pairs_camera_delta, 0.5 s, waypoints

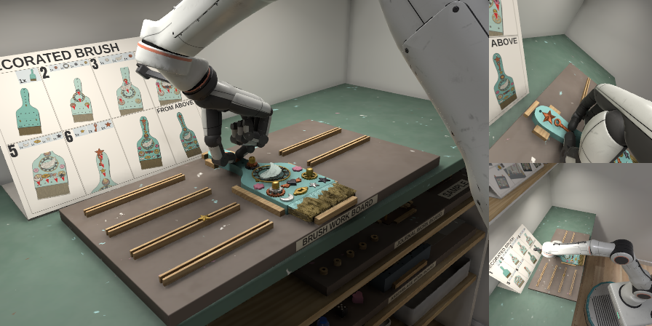R -14 -2 900, 10 90 42, 73 -35 59, 0, tips 25 53 154, 26 79 156, 9 64 89, -14 61 79, -31 59 72. Base. Camera 1205, -4 -91 -41

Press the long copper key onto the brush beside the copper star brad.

position x=+0 y=+1 z=+1 rotation rx=-0.1 ry=+0.0 rz=-0.1 thumb thumb_x=+1 thumb_y=+10 thumb_z=-5 index index_x=+2 index_y=-8 index_z=-4 middle middle_x=+0 middle_y=+0 middle_z=+0 ring ring_x=+0 ring_y=+0 ring_z=+0 little little_x=+1 little_y=+0 little_z=+0 | base forward=+0 left=+0 turn_left=+0.0
